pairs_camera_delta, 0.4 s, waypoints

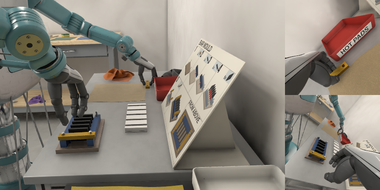R -166 46 572, 3 94 34, 33 -33 88, 30, tips 15 24 125, 21 69 125, 4 69 126. L 25 -62 1258, 3 94 34, -100 3 2, 17, tips 15 -31 124, 21 -63 125, 4 -64 125. Base. Camera 383, -3 -94 -34

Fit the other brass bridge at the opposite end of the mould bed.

R: position x=+0 y=+0 z=+0 grip=-1 thumb thumb_x=+0 thumb_y=+0 thumb_z=+0 index index_x=+0 index_y=+0 index_z=+0 middle middle_x=+0 middle_y=+0 middle_z=+0 | L: position x=+0 y=+0 z=+0 rotation rx=+0.0 ry=+0.0 rz=-0.1 grip=-17 thumb thumb_x=+2 thumb_y=-22 thumb_z=-8 index index_x=-1 index_y=+14 index_z=-5 middle middle_x=+0 middle_y=+8 middle_z=-2
